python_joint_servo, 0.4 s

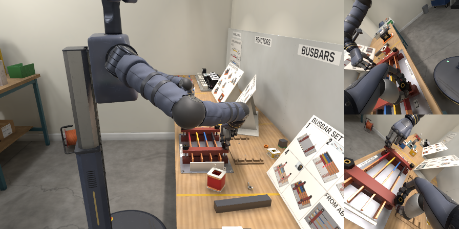R joints 55 59 -75 95 102 -51 -56, 486 -231 942, 1 0 -100, 20 98 0, 19, tips 13 28 124, 25 63 125, 6 61 124, -10 43 55, -22 42 51. L joints 46 37 -72 111 79 -61 -39, 368 23 942, -3 -3 -100, 18 98 -3, 20, tips 16 -27 124, 24 -63 126, 6 -62 125, -11 -43 56, -22 -41 51. Torso joints 819. Base. Camera 22 -1133 1464, 22 91 -36, 97 -24 -1
right.servo_j([0.962, 1.028, -1.313, 1.663, 1.772, -0.896, -0.983])
right.gripper.move(0.019)
right.move_thumb(0.013, 0.028, 0.124)
right.move_index(0.025, 0.063, 0.125)
right.move_middle(0.006, 0.061, 0.124)
right.move_ring(-0.010, 0.043, 0.055)
right.move_little(-0.022, 0.042, 0.051)
left.servo_j([0.807, 0.645, -1.254, 1.932, 1.377, -1.063, -0.677])
left.gripper.move(0.020)
left.move_thumb(0.016, -0.027, 0.124)
left.move_index(0.024, -0.063, 0.126)
left.move_middle(0.006, -0.062, 0.125)
left.move_ring(-0.011, -0.043, 0.056)
left.move_little(-0.022, -0.041, 0.051)
torso.move(0.819)
base.move(0.000, 0.000, 0.000)

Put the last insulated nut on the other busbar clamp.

right.servo_j([0.911, 1.119, -1.347, 1.894, 1.156, -0.666, 0.021])
right.gripper.move(0.004)
right.move_thumb(0.018, 0.042, 0.120)
right.move_index(0.022, 0.054, 0.122)
right.move_middle(0.006, 0.058, 0.123)
right.move_ring(-0.010, 0.044, 0.055)
right.move_little(-0.021, 0.042, 0.051)
left.servo_j([0.961, 0.417, -1.342, 1.628, 1.698, -1.491, -1.454])
left.gripper.move(0.006)
left.move_thumb(0.018, -0.044, 0.119)
left.move_index(0.022, -0.051, 0.122)
left.move_middle(0.006, -0.058, 0.124)
left.move_little(-0.021, -0.041, 0.052)
